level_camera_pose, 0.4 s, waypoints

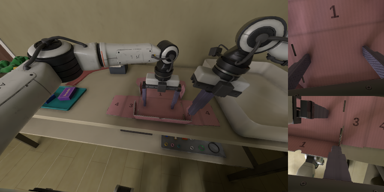R 186 302 240, -17 98 3, 97 18 -15, 0. L 74 375 339, 0 100 1, 99 0 -13, 127. Base. Head 9 43. Camera 390, 0 68 73, 100 0 0
R547575310483598503597518485000 L518594335500600501599500487127 B500500500 E500500

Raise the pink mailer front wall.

R548579317483598503597517485000 L517593334499600501599501486128
